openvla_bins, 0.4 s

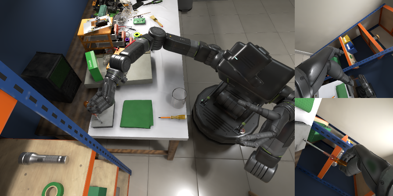R -231 38 676, -86 51 -2, 48 79 -39, 15, tips 15 30 124, 21 60 125, 4 60 124, -13 59 121, -28 57 110. L 286 68 497, -98 -18 13, 21 -89 41, 96, tips 15 12 123, 21 -106 124, 4 -106 125, -13 -107 122, -28 -104 102. Camera 1530, -7 -51 -86

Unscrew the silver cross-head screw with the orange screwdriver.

127 125 129 122 92 66 0 128 128 128 128 128 128 128 128 128 128 128 128 128 128 128 128 128 128 128 128 128 255 128 128 128 128 128 128 128 128 128 128 128 128 128 128 128
